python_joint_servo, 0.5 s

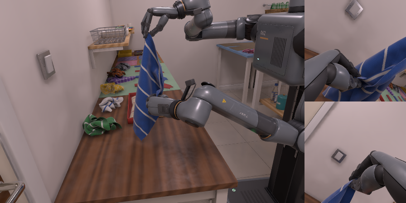R joints 78 44 -56 116 21 -90 76, 618 6 1252, 58 2 -81, 81 2 58, 0, tips 16 40 124, 24 51 125, 6 49 125, -13 48 121. L joints 12 13 -1 111 68 -56 40, 604 77 1026, 1 -98 -18, -100 -1 0, 0, tips 16 -38 125, 24 -53 126, 6 -52 126, -13 -48 121. Torso joints 664. Base. Camera 632 783 1325, -1 -91 -41, -100 5 -8
right.servo_j([1.360, 0.765, -0.982, 2.027, 0.374, -1.565, 1.335])
right.gripper.move(0.000)
right.move_thumb(0.016, 0.040, 0.124)
right.move_index(0.024, 0.051, 0.125)
right.move_middle(0.006, 0.049, 0.125)
right.move_ring(-0.013, 0.048, 0.121)
left.servo_j([0.207, 0.221, -0.018, 1.929, 1.188, -0.980, 0.698])
left.gripper.move(0.000)
left.move_thumb(0.016, -0.038, 0.125)
left.move_index(0.024, -0.053, 0.126)
left.move_middle(0.006, -0.052, 0.126)
left.move_ring(-0.013, -0.048, 0.121)
torso.move(0.664)
base.move(0.000, 0.000, 0.000)

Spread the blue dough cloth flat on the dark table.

right.servo_j([1.359, 0.766, -0.982, 2.029, 0.373, -1.566, 1.335])
right.move_thumb(0.021, 0.067, 0.111)
right.move_index(0.023, 0.034, 0.117)
right.move_middle(0.006, 0.040, 0.120)
right.move_ring(-0.013, 0.047, 0.121)
left.servo_j([0.165, 0.224, 0.025, 1.941, 1.258, -0.980, 0.654])
left.gripper.move(0.043)
left.move_thumb(0.017, -0.016, 0.125)
left.move_index(0.027, -0.080, 0.126)
left.move_middle(0.006, -0.082, 0.126)
left.move_ring(-0.015, -0.077, 0.122)
